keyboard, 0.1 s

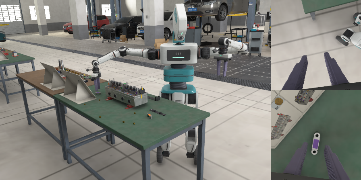R -413 701 2294, 0 100 0, 26 0 97, 44. L 657 492 1842, 0 100 -1, -57 1 82, 44. Base. Camera 763, -1 30 95, 100 5 0

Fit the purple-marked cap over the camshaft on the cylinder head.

R> f10 x6
